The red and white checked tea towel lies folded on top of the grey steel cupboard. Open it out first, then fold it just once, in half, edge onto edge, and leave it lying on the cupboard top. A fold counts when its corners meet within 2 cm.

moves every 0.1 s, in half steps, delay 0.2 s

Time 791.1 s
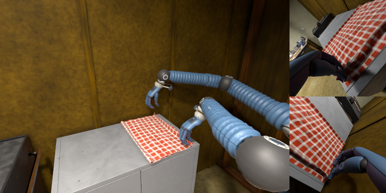C520 R520613511513597521406519470028t515520644i523563642m506563642r489564638e654574517 L559635430502600500596498528012t515472644i523445642m506445642r490444637e566566313

Lt500496499i500505500m500505500r500505500
Lt500495499i500505500m500505500r500505500
Li500506500m500506500r500505500
Lt499500500i499507499m500507499r500505500
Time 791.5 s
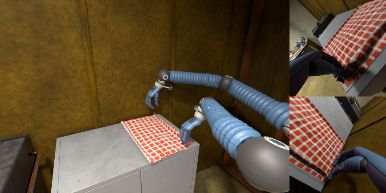C520 R520614511514597521407520470028t515520644i523563642m506563642r489564638e655574517 L559635430502600500596498528002t515467644i523451643m506451643r490451637e566567313

Lt500496500i498504498m499504498r500504500
Lt500489500i498506497m499504497
Lt501483498i498508495m499505496
Lt501483498
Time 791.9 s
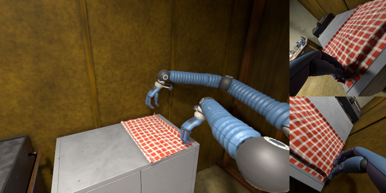C520 R520614511514597521407519470028t515520644i523563642m506563642r489564638e654574517 L559635430502600500596498528000t514468644i523454643m506453644r490457638e566567313

Li497509496
hold
L502490499
L502478499503500496500
L501468497503500494500
L501464497506500490500
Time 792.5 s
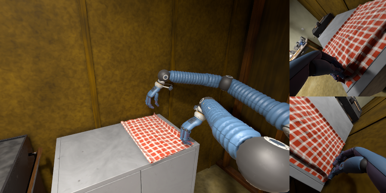C520 R520614511514597521407520470028t515520644i523563642m506563642r489564638e654574517 L559634430502600500596498528000t514467644i523453643m506452643r490458637e566566312

L499466498505500488500
L500474500507500487500
L503480501507500487500e498508501
L505484502507500487500e501500502
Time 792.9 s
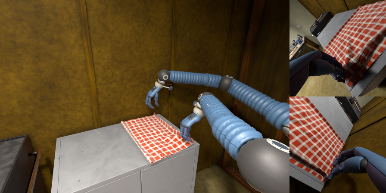C520 R520614511514597521407520470028t515520644i523563642m506563642r489564638e655574517 L559628430509600503596490528000t514467644i523453643m506452643r490458637e565566310

L508486502505500488500e504494507
L508486502507500487500e504490503
L508490502507500487500e501500502
L505494502506500490500
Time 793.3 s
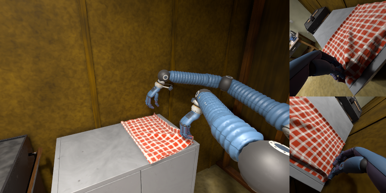C520 R520614511514597521407520470028t515520644i523563642m506563642r489564638e654574517 L560626431518598507594481527000t514467644i523453643m506452643r490458637e565566308

L505498502503500494500
hold
hold
hold
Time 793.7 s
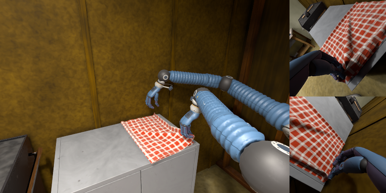C520 R520614511514597521407520470028t515520644i523563642m506563642r489564638e654574517 L562625432525596511593473526000t514467644i523453643m506452643r490458637e565566307

hold
L501504497
L503514496
L503522498
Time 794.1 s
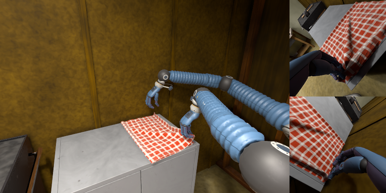C520 R520614511513597521407519470028t515520644i523563642m506563642r489564638e654574517 L562625432525596511592472526000t514467644i523453643m506452643r490458637e564566307

L503524498
L505526497501500497500
L503524496502500495500
L500520496503500494500
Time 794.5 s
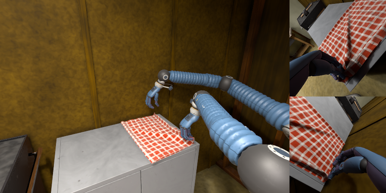C520 R520614511514597521407520470028t515520644i523563642m506563642r489564638e654574517 L562629432525596511593472526000t514467644i523454643m506452643r490458637e564568307

L500514496503500494500
L503506496
hold
hold
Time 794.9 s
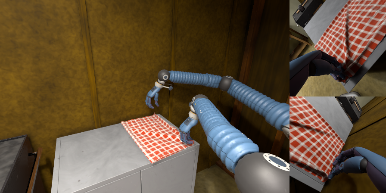C520 R520614511514597521407520470028t515520644i523563642m506563642r489564638e654574517 L562635432530595513591468526000t514467644i523454643m506452643r490458637e562573306

hold
hold
Lt501492500i499502497m500501498r500495501
Lt501505501i500491499m500491499r500486500
Lt501515501i500483500m500486499r500483500
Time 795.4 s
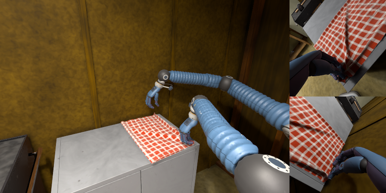C520 R520614511513597521407519470028t515520644i523563642m506563642r489564638e654574517 L562635432530595513591468526000t514467644i523454643m506452643r490458637e562573306

Lt501518500i499484500m500486499r500488499
Lt500511500m500492500r500490500
Lt500503500i500498500
hold
